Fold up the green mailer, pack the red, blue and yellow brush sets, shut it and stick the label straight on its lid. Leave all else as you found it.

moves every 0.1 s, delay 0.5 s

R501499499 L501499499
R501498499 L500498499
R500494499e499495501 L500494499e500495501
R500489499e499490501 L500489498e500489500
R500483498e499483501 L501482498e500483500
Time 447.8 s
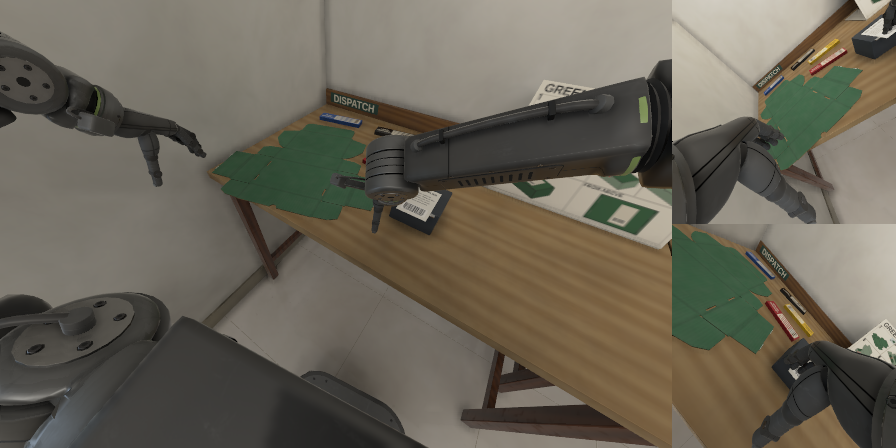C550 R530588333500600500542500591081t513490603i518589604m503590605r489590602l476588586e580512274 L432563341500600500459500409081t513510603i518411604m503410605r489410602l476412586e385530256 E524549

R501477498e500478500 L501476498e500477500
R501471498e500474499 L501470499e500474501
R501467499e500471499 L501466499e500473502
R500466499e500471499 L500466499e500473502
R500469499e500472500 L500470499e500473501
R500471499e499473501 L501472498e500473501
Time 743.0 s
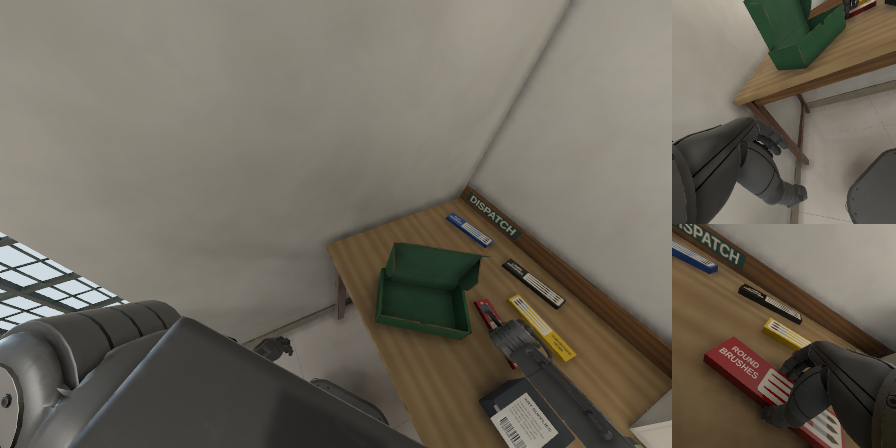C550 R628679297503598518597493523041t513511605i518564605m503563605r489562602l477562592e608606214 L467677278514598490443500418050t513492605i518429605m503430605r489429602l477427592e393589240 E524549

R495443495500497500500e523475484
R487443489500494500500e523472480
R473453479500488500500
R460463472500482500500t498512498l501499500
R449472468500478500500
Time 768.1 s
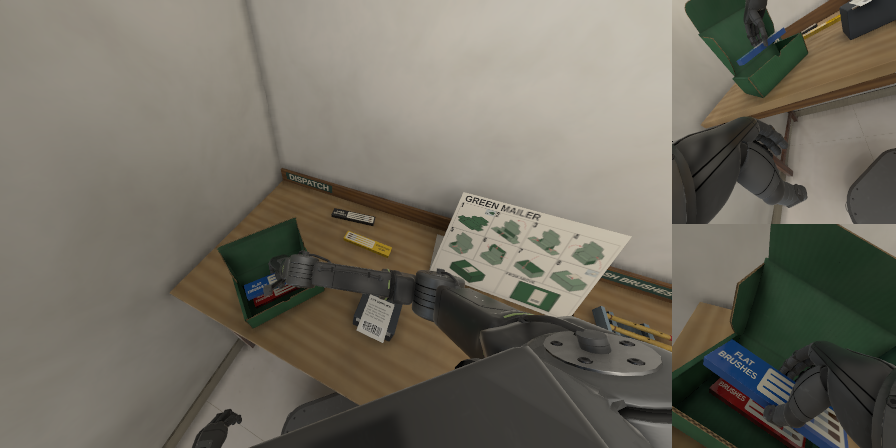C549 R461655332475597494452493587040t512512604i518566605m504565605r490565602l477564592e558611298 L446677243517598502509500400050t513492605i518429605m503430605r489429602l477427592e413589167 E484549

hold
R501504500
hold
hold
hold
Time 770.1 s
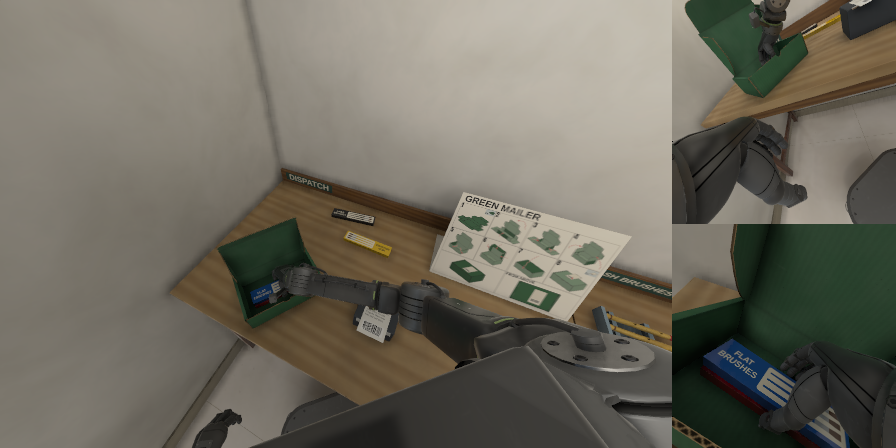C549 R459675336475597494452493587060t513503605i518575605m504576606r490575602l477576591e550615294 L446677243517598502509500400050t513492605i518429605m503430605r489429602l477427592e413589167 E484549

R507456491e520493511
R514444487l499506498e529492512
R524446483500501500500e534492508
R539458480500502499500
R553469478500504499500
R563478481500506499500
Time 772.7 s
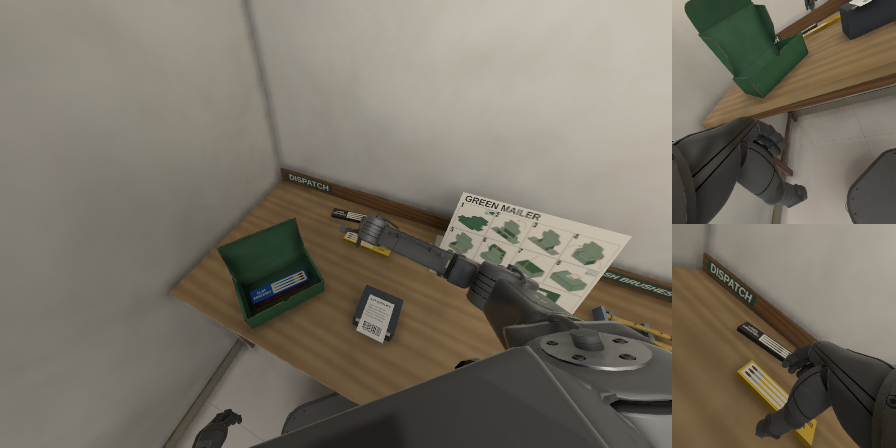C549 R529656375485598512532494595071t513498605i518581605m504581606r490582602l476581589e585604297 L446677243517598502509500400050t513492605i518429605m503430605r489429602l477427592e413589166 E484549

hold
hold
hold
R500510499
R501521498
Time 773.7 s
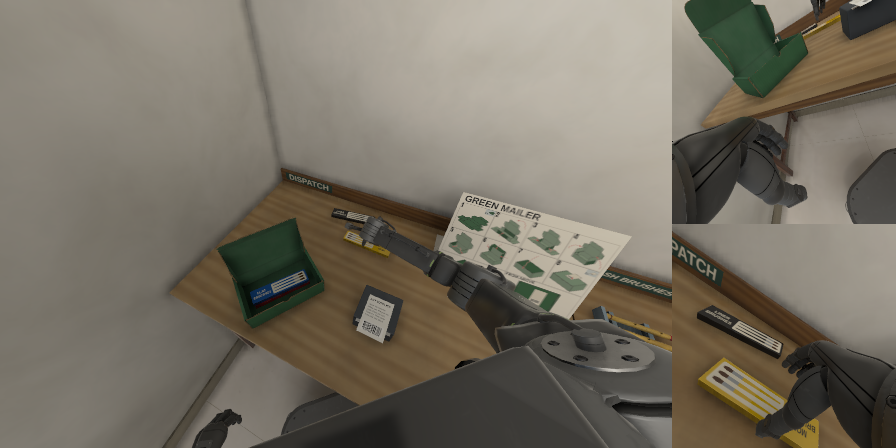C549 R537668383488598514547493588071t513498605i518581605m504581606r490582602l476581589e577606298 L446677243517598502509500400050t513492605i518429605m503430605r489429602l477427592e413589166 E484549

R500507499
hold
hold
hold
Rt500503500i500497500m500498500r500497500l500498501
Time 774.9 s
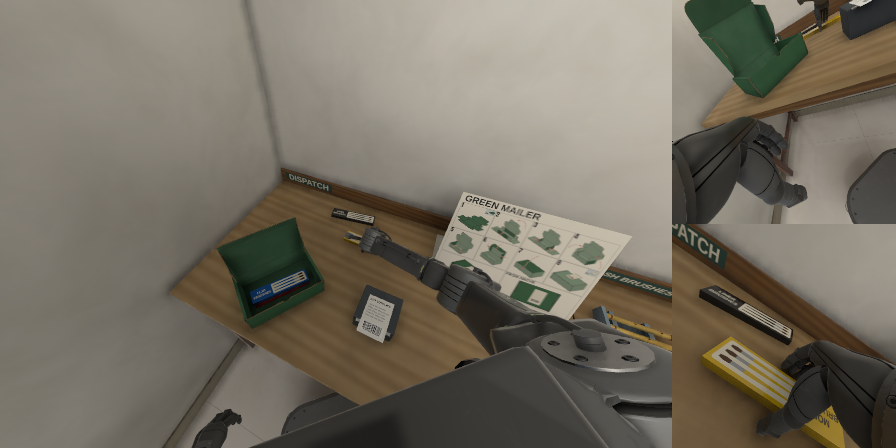C549 R537679382488598514547493588065t513501605i518577605m504579606r490578602l477579590e572609298 L446677243517598502509500400050t513492605i518429605m503430605r489429602l477427592e413589166 E484549

Rt500508499i500496500m500499499
Rt500514498i500494499m500499499r500499500
Rt500512499r500499500
Rt500513498i500492499m500496499l500498500
hold
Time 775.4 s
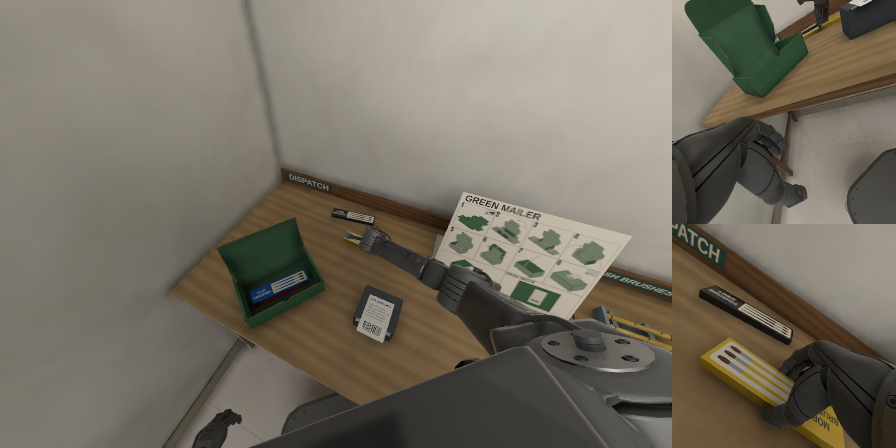C549 R537679382488598514547493588043t513511605i518566605m504566606r490565602l477566591e572608298 L446677243517598502509500400050t513492605i518429605m503430605r489429602l477427592e413589166 E484549

hold
R500476499
R499454498501499500500
R495441493501496500500
R488442485500492500500
R479453473500485500500e529488497
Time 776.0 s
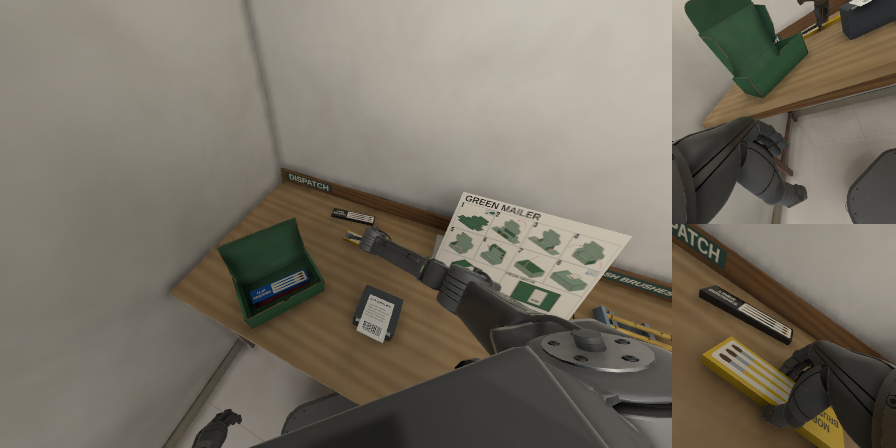C549 R537679382488598514547493588040t513512604i518565605m504565605r489565602l477563591e572609298 L446677243517598502509500400050t513492605i518429605m503430605r489429602l477427592e413589166 E484549

R472464461500480500500
R469474451500476500500t499512499r500498499l501498500
R468480444499474500500
R470482440499473500500
R470485437499473501500
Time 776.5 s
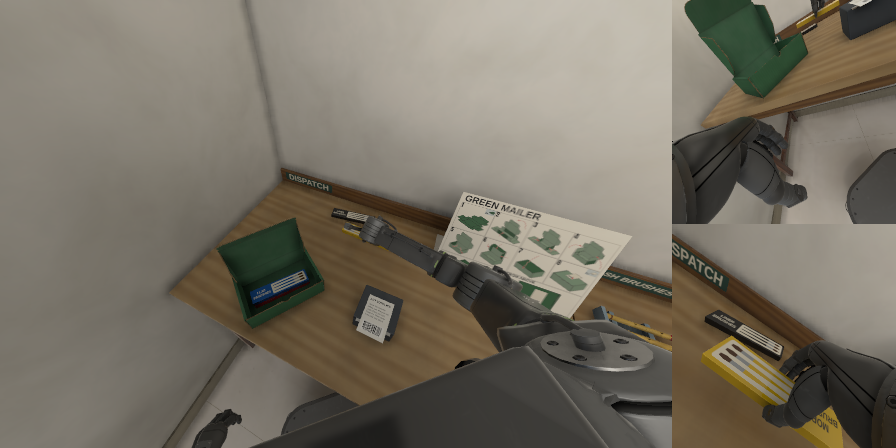C549 R535662380488598514543492590040t513512604i518565605m504565605r489565602l477563591e580606297 L446677243517598502509500400050t513492605i518429605m503430605r489429602l477427592e412589166 E484549

R470487435499473501500e520494489
R468488434499473501500e515495491
R465491434499473500500e508499494
R460493436499474500500e499504496
R452496442499475500500e486511500
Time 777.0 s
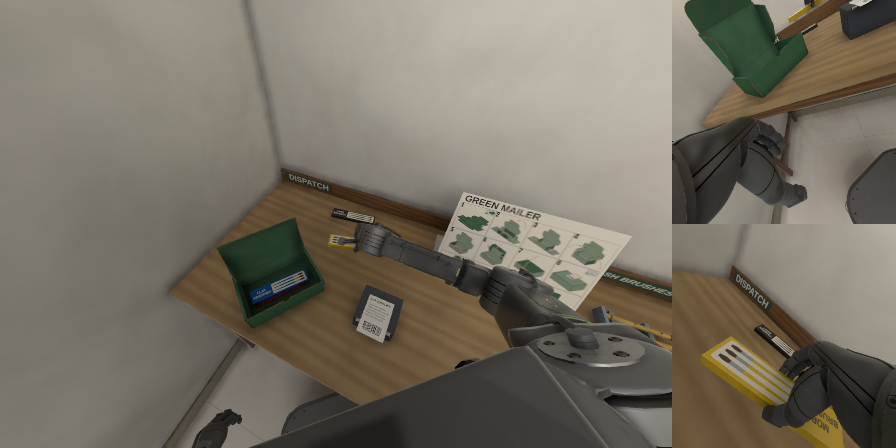C549 R523652361484598510512492599041t513511605i518564605m504564605r489564602l477562591e590603294 L446677243517598502509500400050t513492605i518429605m503430605r489429602l477427592e412589167 E484549

R445499450499477501500t498513498m500498500r501499500l500499500e473516504
R436503464500480501500e459520509
R431506478500484501500e447520512
R427508493500488500500e438518514
R426509505500492500500e432513515
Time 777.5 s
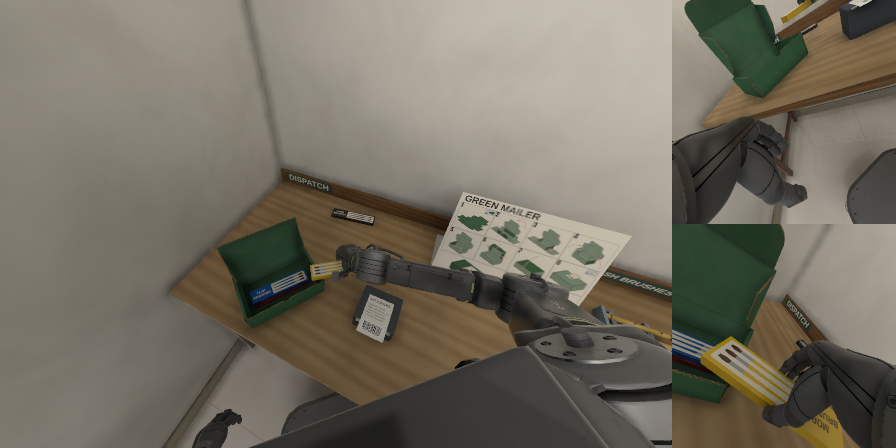C549 R508648336482598503477493597041t513511605i518564605m504564605r489564602l477562591e595602290 L446677243517598502509500400050t513492605i518429605m503430605r489429602l477427592e412589167 E484549

R427510514
R433509519t501513498m500497500r500499500
R452506515500499501500
R473503509
hold
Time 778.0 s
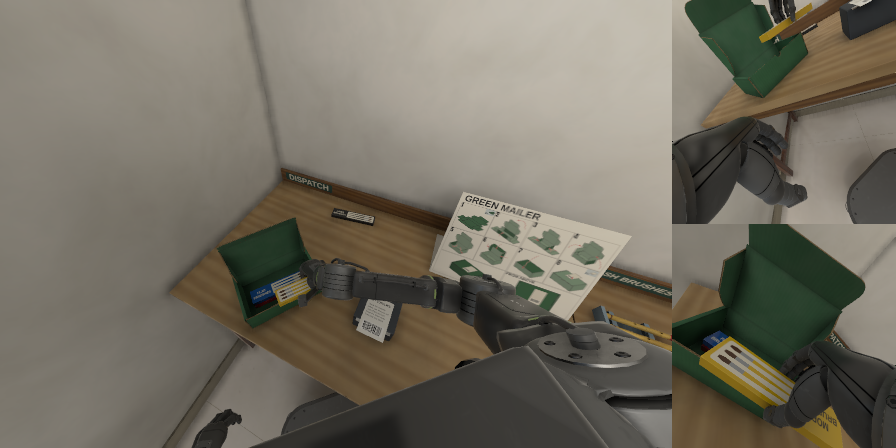C549 R479651326482598498454493588041t512512605i518564605m504565605r490565602l477562591e574611295 L446677243517598502509500400050t513492605i518429605m503430605r489429602l477427592e413589167 E484549

hold
hold
hold
hold
Rt501513498i499493499l499500500
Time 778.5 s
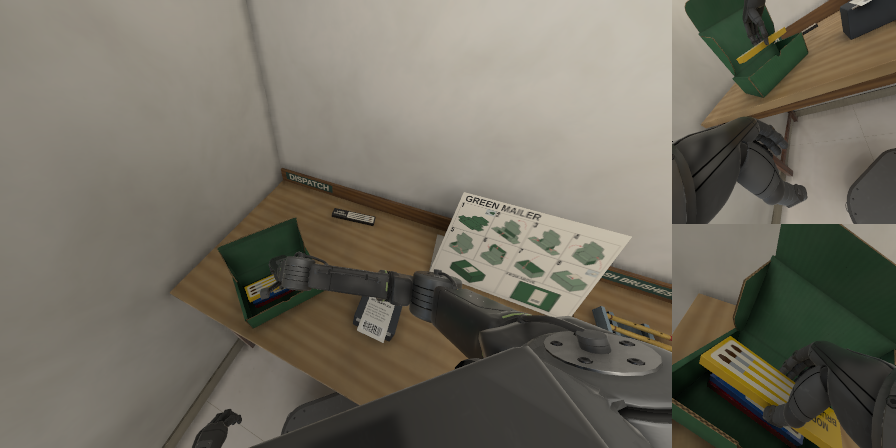C549 R462653331482598497452493587040t512512604i518564605m504565606r490565602l477562591e556612298 L446677243518598502509500400050t513492605i518429605m503430605r489429602l477427592e413589167 E484549

hold
R502500500
hold
hold
hold
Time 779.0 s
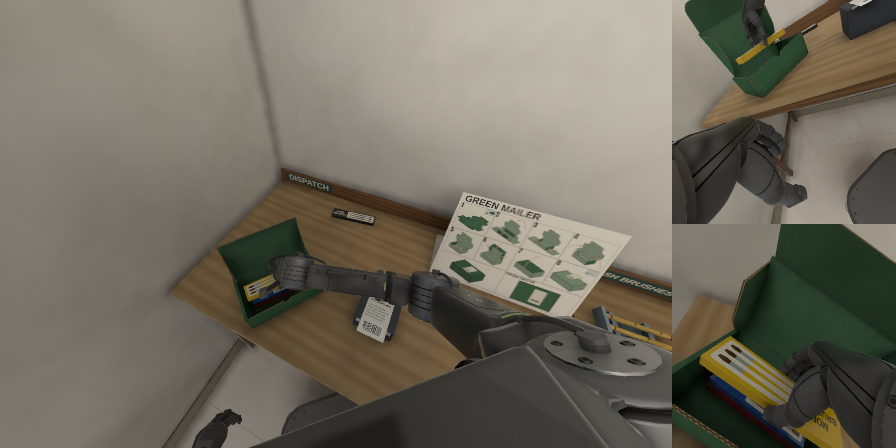C549 R461653332481598498452493587040t512512604i518564605m504565606r490565602l477562591e556612298 L446677243517598502509500400050t513492605i518429605m503430605r489429602l477427592e413589167 E484549

R499513503
R497527507
R495537510
R495539510t501512498m500496499l500499500
R496534508e487503496
R498528505
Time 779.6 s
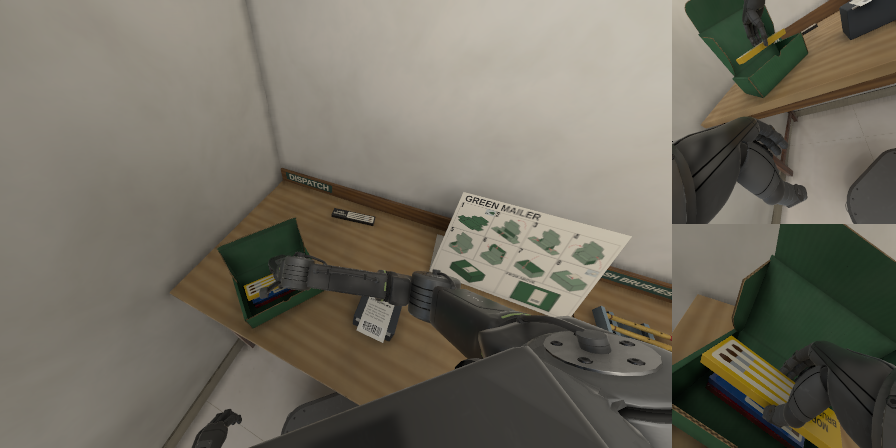C549 R462654332481598498452493587040t513512604i517565605m503565606r490565602l476562591e556612298 L446677243517598502509500400050t513492605i518429605m503430605r489429602l477427592e413589167 E484549

R500518502
hold
hold
hold
hold
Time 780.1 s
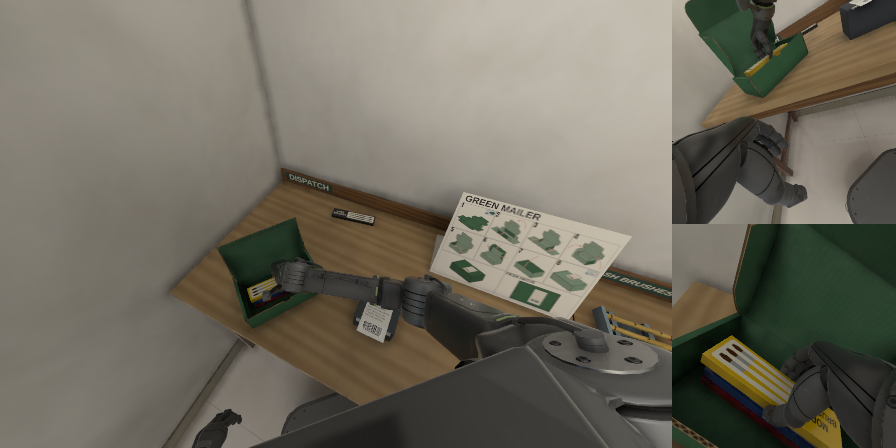C549 R460666335481598497452493587040t513512604i517565605m503565606r490565602l477561591e552613296 L446677243517598502509500400050t513492605i518429605m503430605r489429602l477427592e413589167 E484549

Rt500509499i500494499m500498499
Rt500503500i500498500m500499500
Rt500499500i500501500m500501500r500501500l500501500
Rt500499500i500502500m500501500r500502500l500502500
Rt500498500i500502500m500502500r500503500l500503500
Rt500498500i500502500m500503500r500503500l500503500
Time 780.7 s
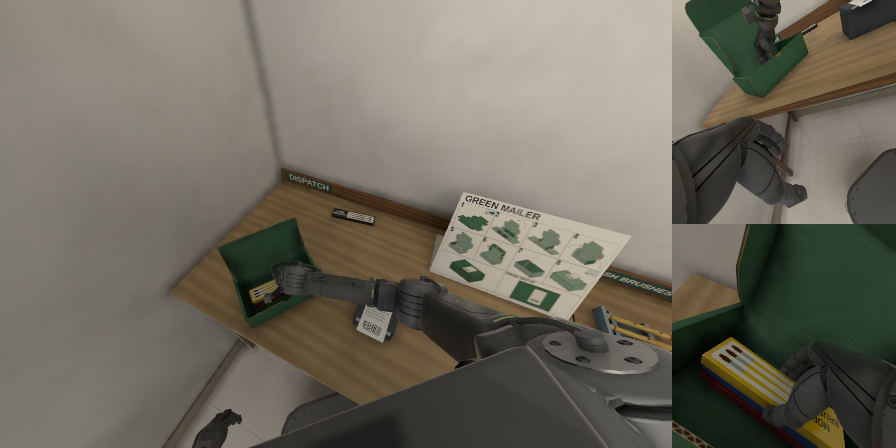C549 R459670336481598498452492587041t513511604i517565605m503565605r490565602l477561591e550614295 L446677243517598502509500400050t513492605i518429605m503430605r489429602l477427592e413589167 E484549

Rt500495500i500505500m500507500r500506500l500506500
Rt500492500i500509500m500509500r500509500l498516499
Rt500494500l499514499
Rl500507499
Rt499499500l501500500
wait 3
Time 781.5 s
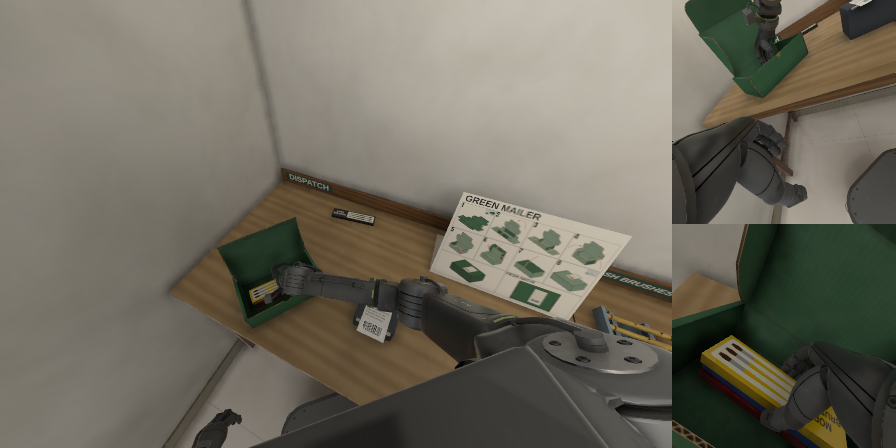C549 R459671336481598498452493587054t513506604i517571605m503572606r490572602l477570592e550614295 L446677243517598502509500400050t513492605i518429605m503430605r489429602l477427592e413589166 E484549

R503479495 L503490512499492501500t500506500i500494500m500494500r500494500l501497500
R506459490501499500500 L505480526498485502500t500511500i500489500m500488500r500489500l501492498
R509446485503497501500 L505471541498478503500t500516499i500485499m500484500r500484500l500489496
R510444482506493503500e526492509 L503466549498476504500t500514498i500487499m500486500l500491496
R510448480509490505500e529492508 L498465556498477503500l500493497
R509453479512487507500 L492466561499480502500r500496500l499494497
R508457478515485508500 L485469564499485500500t500501500
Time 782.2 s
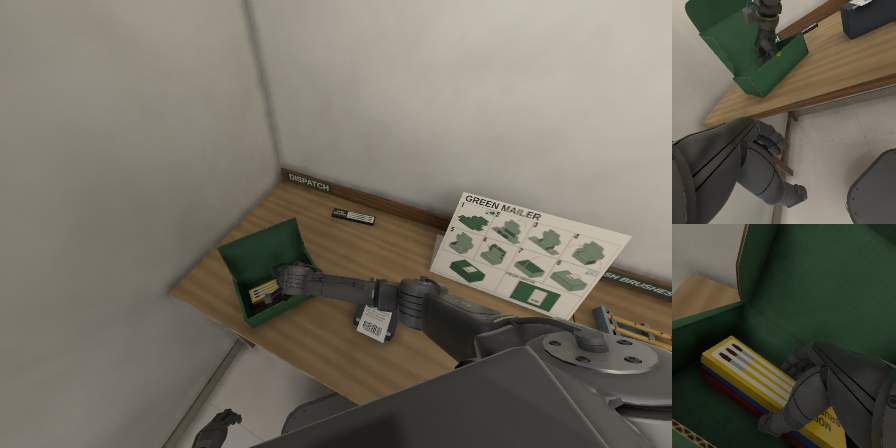C549 R459670336481598498452493587061t512502604i517576605m503576606r490576602l477578591e551614295 L446677244517598502510500401052t513493605i518428605m503429605r489428602l477427592e413589167 E484549

R507460479516484508500 L479472565500490500500
R506463479516484508500 L473475565502496499500e482529557
R505464481516484509500 L468479564503502498500
R504466482517485509500 L462483562504508497500
R503467485517486509500 L459486560505513496500
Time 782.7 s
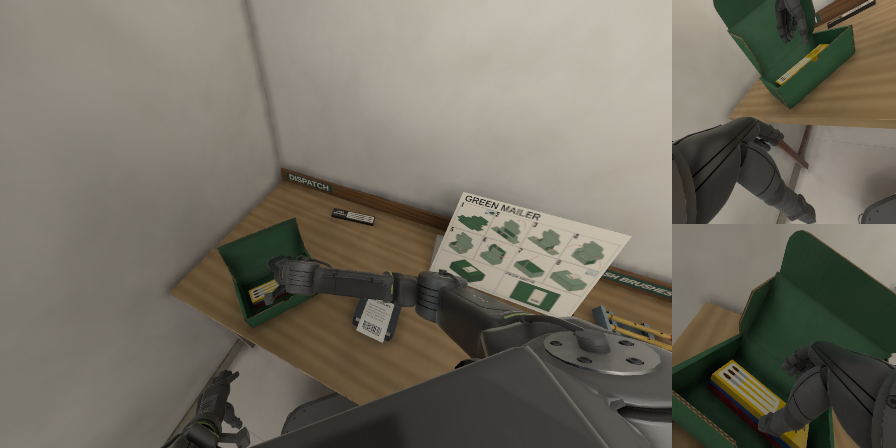C549 R462649329477597505445483582061t512502604i517576605m503576606r490576602l477578591e560611298 L446665264512599504540498408081t512510603i518411604m503411605r489412602l477415587e422603172 E484549

R501468487517486509500 L456489557506517496500
R499469491517486509500e515491504 L456492553507521495500
R496469496518486509500e511490506 L457495547507523495500
R492468502518487510500e506489509 L459496540507524495500
R486465514518488509500e498487514 L462498534506524495500
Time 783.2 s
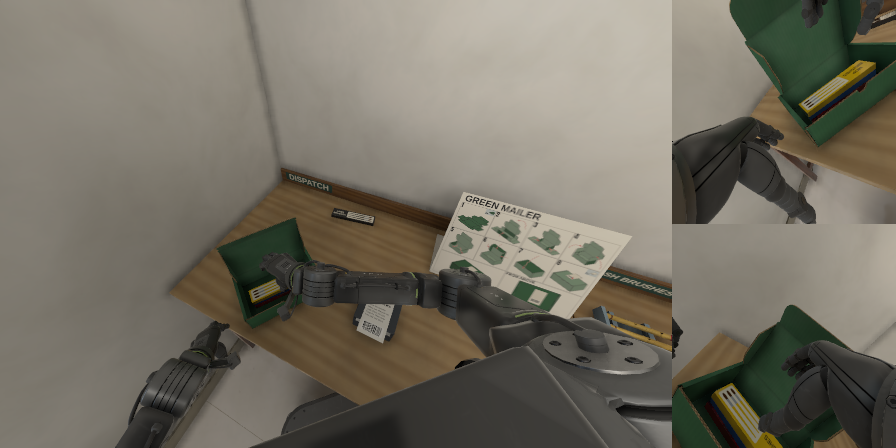C549 R464634322464591520432460562061t512502604i517576605m503576606r490576602l477578591e571609297 L436656290514599505544499410081t512510603i518411604m503411605r489410602l476412586e416614194 E484549

R481465522516489509500e492485518 L464499529506524495500
R484473520511492506500e491488515 L466501525506523496500
Re494493509 L468502522506523496500
R498493505503498502500 L471501519506524496500
R501497500 L476501517505525495500
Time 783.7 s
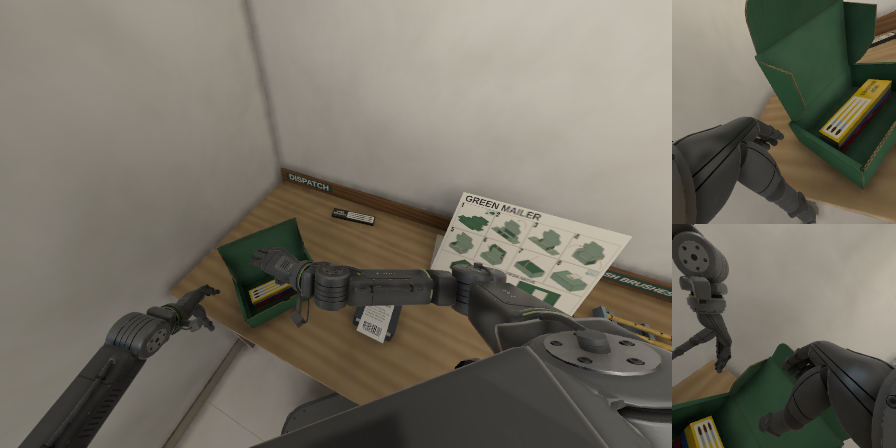C549 R462620320448578534429438534061t512502604i517576605m503576606r490576602l477578591e577605300 L419653312524597507513504401081t512510603i518411604m503411605r489410602l476412586e396604214 E484549

L479501515505525495500
L483502514505525496500
L491505515504523496500
L502510516503520497500
L520516520502513498500
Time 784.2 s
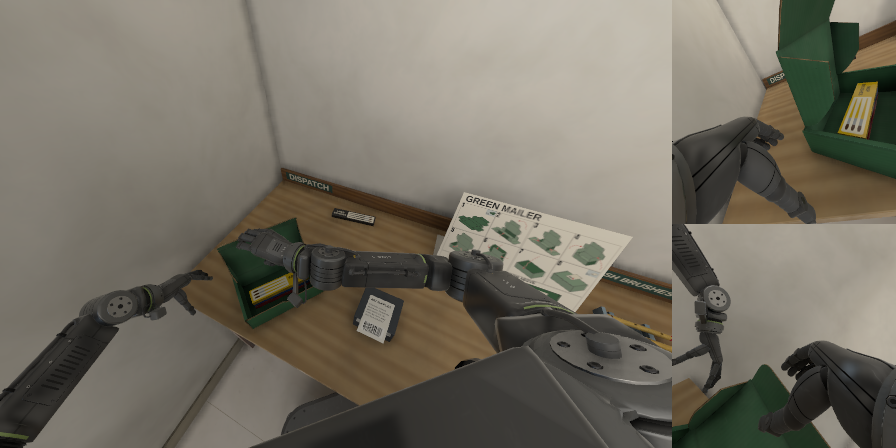C549 R457612326440570538431430520061t512502604i517576605m503576606r490576602l477578591e575602303 L407654321531595504484509402081t512510603i518411604m503411605r489410602l476412586e392599224 E484549

L536521523
L546524523
L548523523
L548523521
L545521520
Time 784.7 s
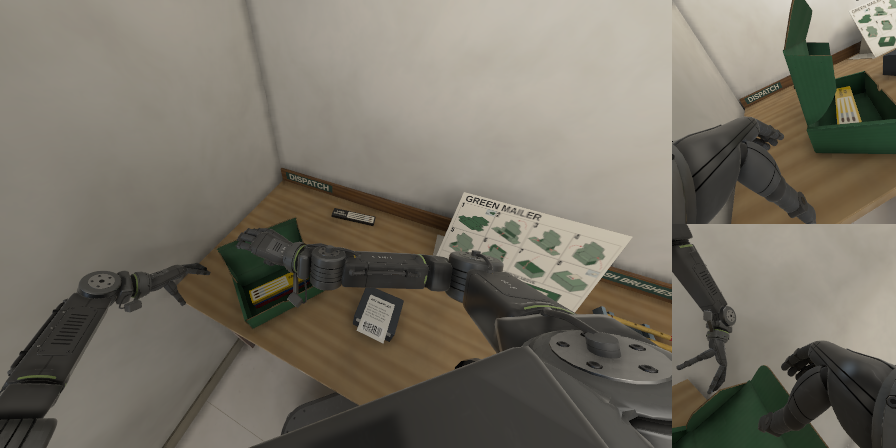C549 R457612326440570538431430519061t512502604i517576605m503576606r490576602l477578591e575603303 L401656327538593498454516412081t512510603i518411604m503411605r489410602l476412586e397601242 E484549

L533515514
hold
hold
L503500500
hold
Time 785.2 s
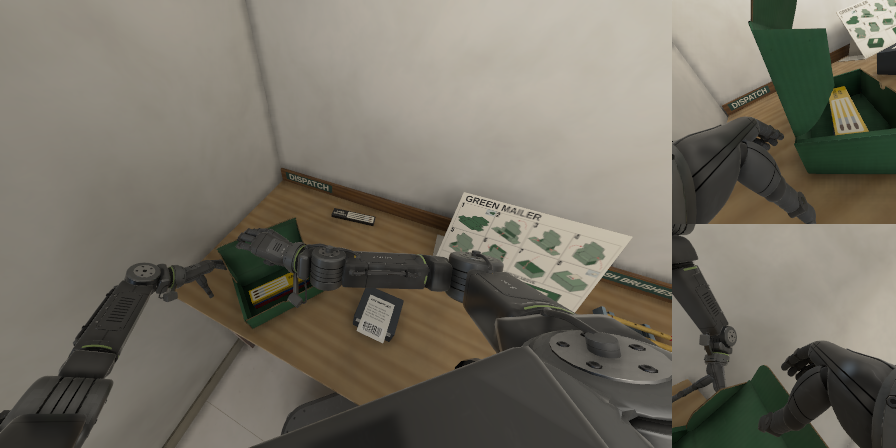C549 R457612326440570538431430519061t512502604i517576605m503576606r490576602l477578591e575603303 L419666337538592496449517416081t512510603i518411604m503411605r489410602l476412586e409606254 E484549

hold
hold
hold
hold
L501498498
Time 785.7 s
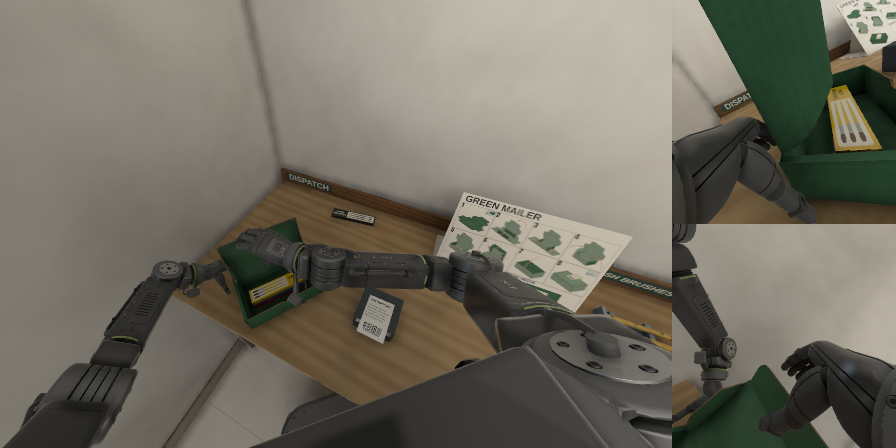C549 R457612326439570538431430519061t512502604i517576605m503576606r490576602l477578591e574603303 L425669340538592496449517415081t512510603i518411604m503411605r489410602l476412586e412607256 E484549

hold
hold
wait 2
Rt504503501i501503500m500501500
Rt525516500i501513497m500509500r499503500
Rt544537490i503530489m500526498r499511499l498504498
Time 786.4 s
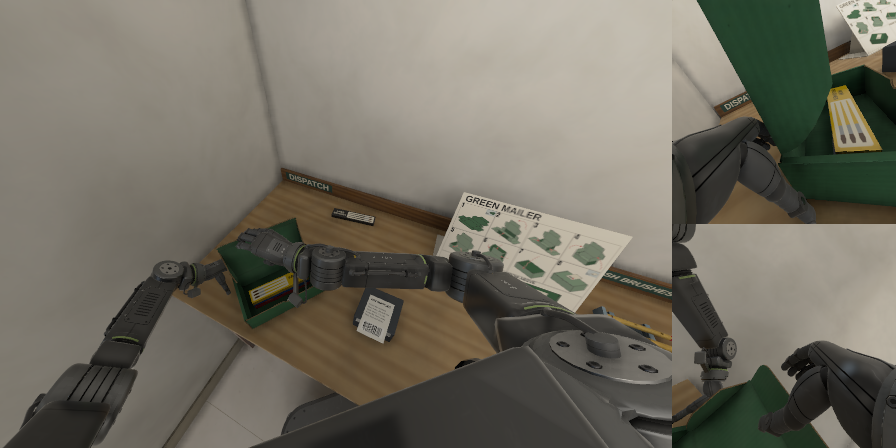C549 R457612326439570538431430519061t512502604i517576605m503576606r490576602l477578591e575603303 L425669340538592496449517415081t512510603i518411604m503411605r489410602l476412586e412607256 E484549

Rt544557474i504535482m500537491r497529492l494514492
Rt519566462i504530481m500538484r497535486l491520486
Rt494554465i502515488m501528483r497529486l492519486
Rt483532479i501506494m501515489r498515490
Rt486513493i500503497m500507494r499508493
Rt493504498i501503496m500503497r499505495l499502498
R496508507r499504495 L503500498
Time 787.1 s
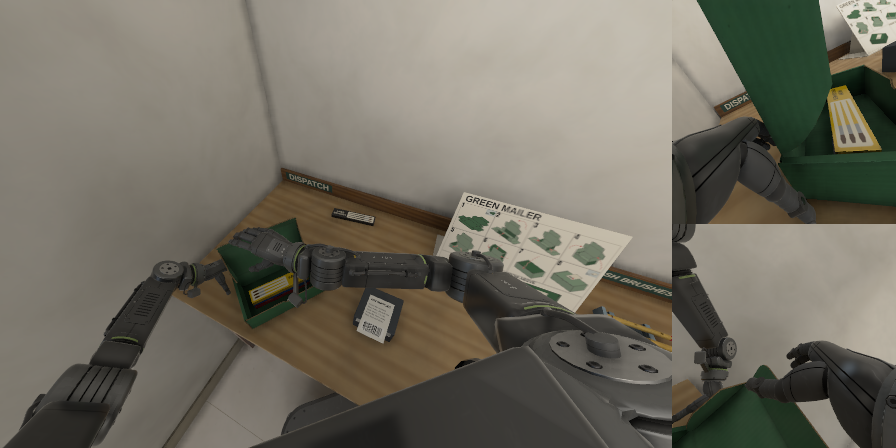C549 R457612326439570538431430519056t555533597i520603597m503600604r489589601l475582589e575603303 L425669340538592496450517415081t512510603i518411604m503411605r489410602l476412586e412607256 E484549

R489524520i500502497 L507500497
R485536527i500502498 L511501495
R486540524r500501498l500500499 L513502494
R492536514r500499500 L512502494
R499531503i500502498
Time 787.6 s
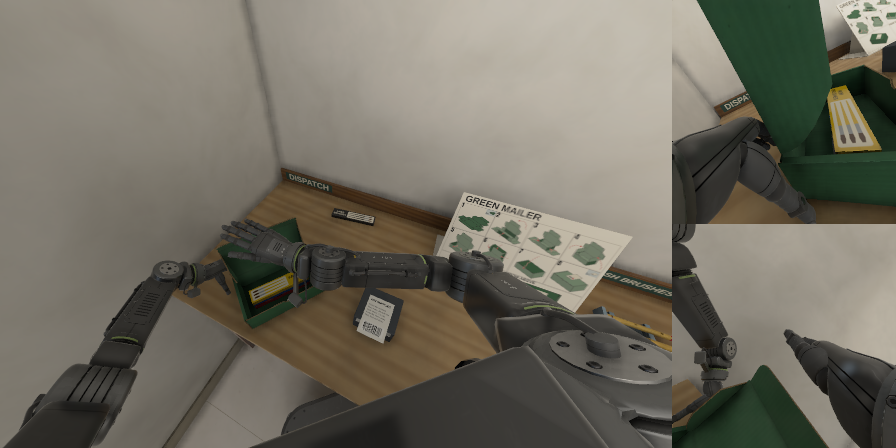C549 R457612326439570538431430519025t548587563i522620582m504628587r485620584l467601574e575603303 L425669340538592496450517415081t512510603i518411604m503411605r489410602l476412586e412607256 E484549

R504527493501500500500r500503496l499502497
R508524488502500501500
R509524485503500502500
R509525485504500503500l500502497
R508527486505500503500l500502497
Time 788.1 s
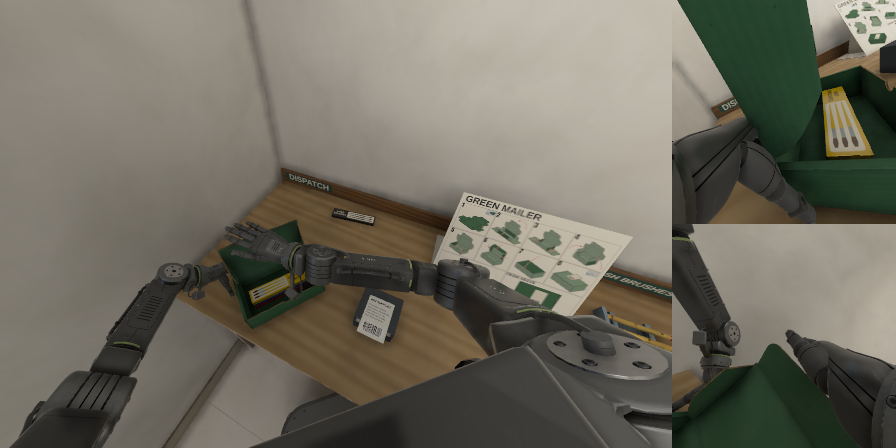C549 R452624334439570538431430519025t547587562i522621581m504629586r485619585l467601575e569607300 L429670338538593496450517415081t512510603i518411604m503411605r489410602l476412586e412609253 E484549

R508528487506500503500l500502496
R506529489507500504500r500499500l499502496
R505531492508500505500r500502498l499502496
R505532492507501504500i501500500
R506531491505501503500i500501499r500503496l500501496
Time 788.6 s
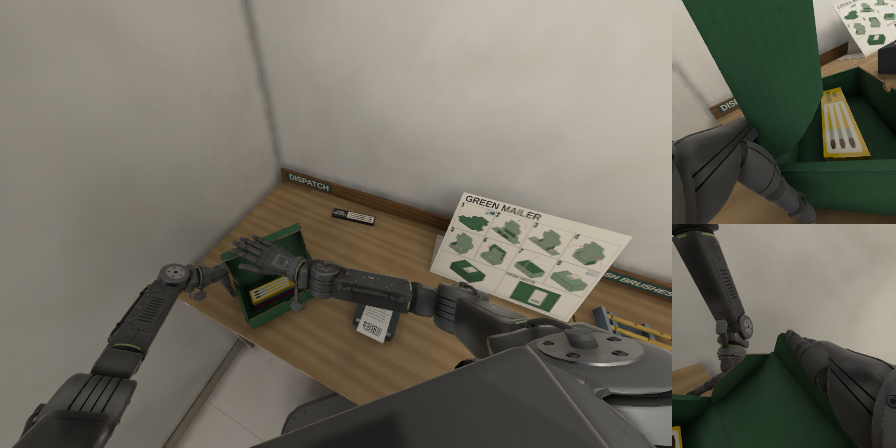C549 R454635330438567540433428516026t547587562i522621581m504629586r485619585l467602574e569617287 L430670338538592496450517415081t512510603i518411604m503411605r489410602l476412586e412609253 E484549

R508526487502501501500i500499500r500503496
R511520482497500498500i500499500r500501498l500499499
R513516478493500496500l500499501
R514515476490500494500i500499501r500500499l500500501
R515516475489500493500l500500502
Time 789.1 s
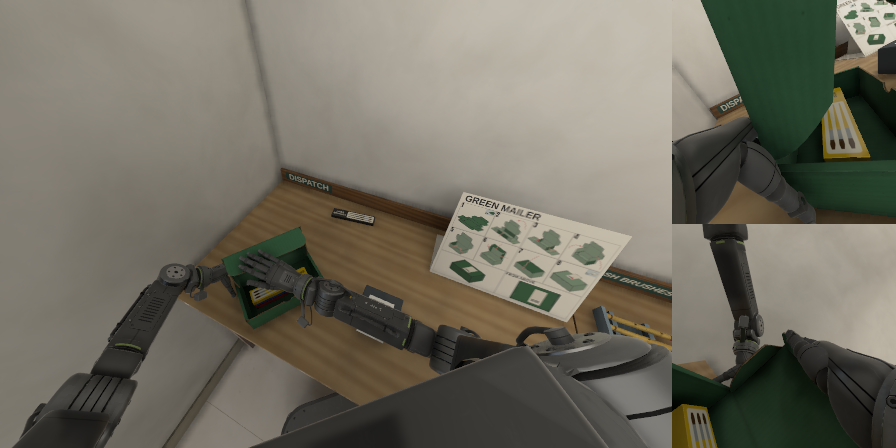C549 R456645327434560546437423509026t547587562i522621581m504629586r485620584l466603572e564625271 L430670338538592496450517415081t512510603i518411604m503411605r489410602l476412586e412609253 E484549

R515516475488500493500
R514516476488500493500r500500499
R514518476487500492500r499499500l500498503
R513519477487500492500r499499500l500498502
R513520478487500492500m500499501r499498500
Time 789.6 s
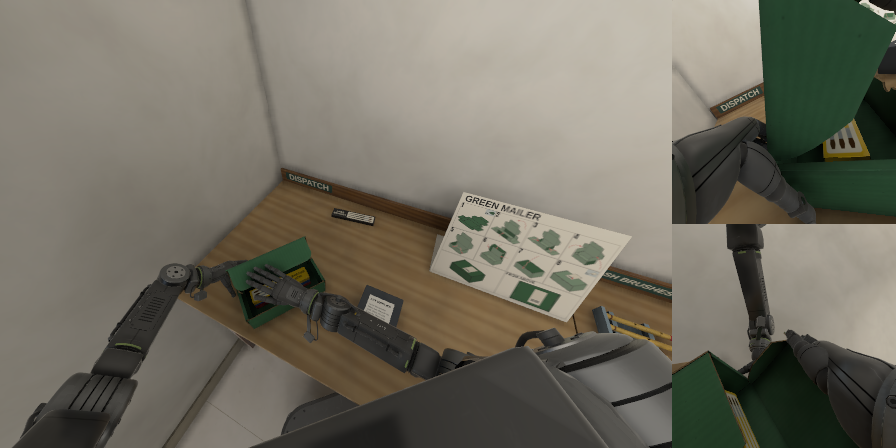C549 R460653320436562544435425512026t547587562i522621580m504629585r485623581l466604569e566627262 L430670338538592496450517415081t512510603i518411604m503411605r489410602l476412586e412609253 E484549

R513520479486500491500r499499500l500498503e517489524
R513518480486500489500r499499499l500499501e515486532
R513519482487500487500r499499499
R513522485490500486500l500499500
R511525488492500487500r499498501
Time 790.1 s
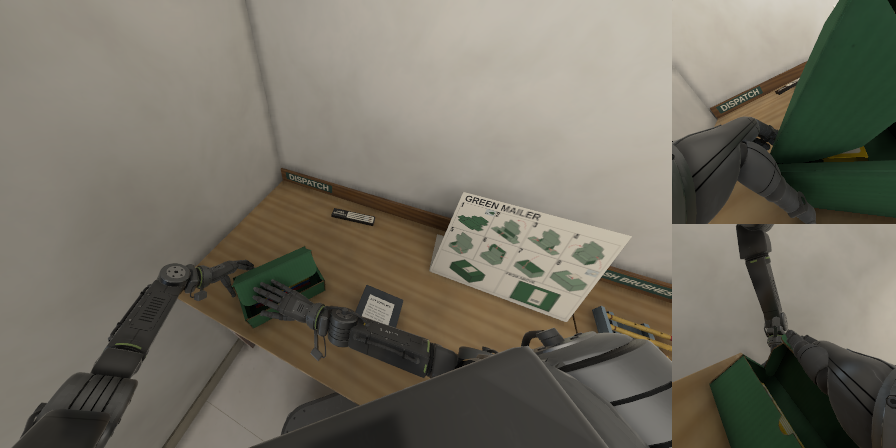C549 R466660309442575533429434524025t547587562i522620581m504629585r486623580l466604571e576624264 L429670338538592496450517415081t512510603i517411604m503411605r489410602l476412586e412609254 E484549

R508527492494500490500r498498503l500499501 Li501500500
R506529495496500492500r498497503
R504530497497500494500r498497504l499500500
R503525498498500495500r497497504l500501499 L501500499500501500500
R502516499r497497504
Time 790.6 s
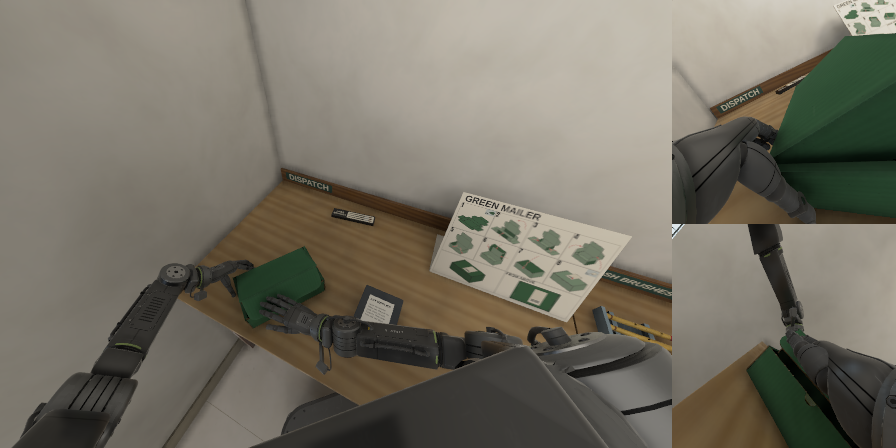C549 R470667302452585522422447533025t547587562i522620581m504629585r486623577l467603572e580621271 L429670338538592496450517415081t512510603i517411604m503411605r489410602l476412586e412609253 E484549

R501508500r496498504
Li502501501
hold
Rr496497504
Rr496496505
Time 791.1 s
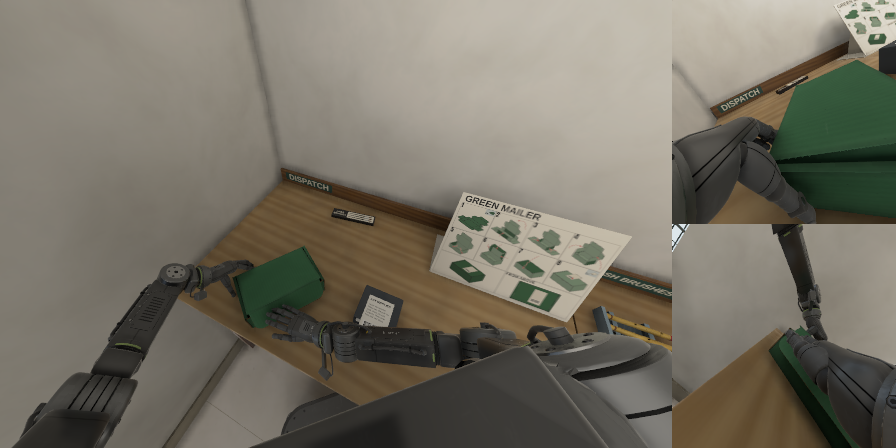C549 R473678299461590517417457535025t547587562i522620581m504629586r487622579l466602572e578621272 L429670338538592496450517415081t512510603i517410604m503411605r489410602l476412586e412609253 E484549

Li502502501
R500494501r496495506
R499484501r496494506
R499474502
R499468504r495497503
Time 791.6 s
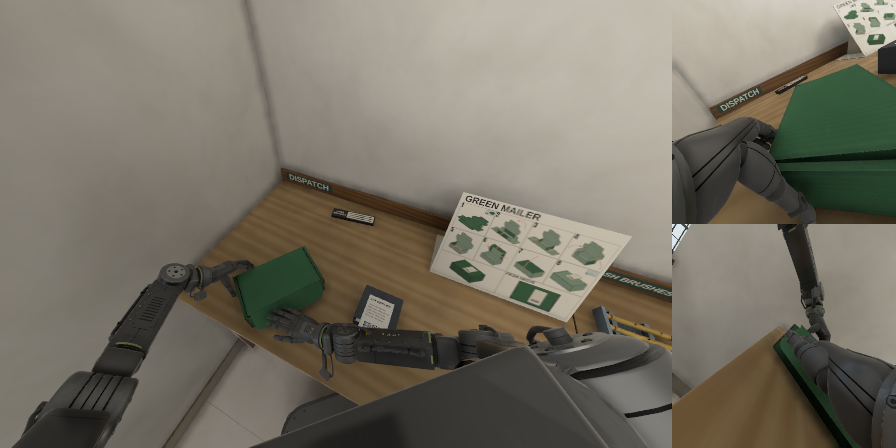C549 R473680299462591517416458535025t547587562i522620581m504629586r486624579l467603571e578621272 L429670338538592496449517415081t512510603i517410604m503411605r489410602l476412586e412609254 E484549

R498465505r495499501 Li502503501
R497464507
R497470507
R498481505r496501499 Li503503501
hold
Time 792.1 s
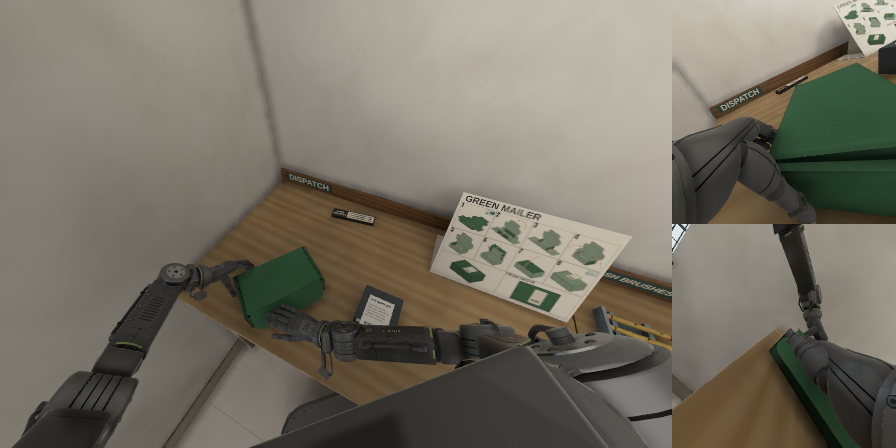C549 R473675299462591517416458535025t547587562i522620581m504629586r486617586l467603571e579620274 L430670338538592496449517415081t512510603i517410604m503411605r489410602l476412586e412609254 E484549

Rr496501498
Rr496501498
Rr496502498
Rr496503496
Rr496503496
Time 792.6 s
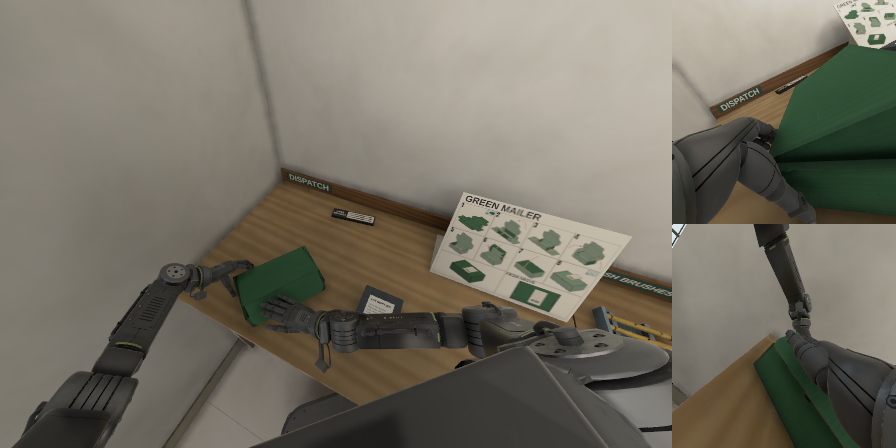C549 R472664301462591517416458535025t547587562i522620581m504629586r485618586l467603571e581616281 L429670338538592496450517415081t512510603i518411604m503411605r489410602l476412586e412609254 E484549

Rr497499500
R499501502r497498501
R498502505r498498501 Li503503501
R498504509498500498500r497503495 L502499498i503504501
R497505512 Li502505501
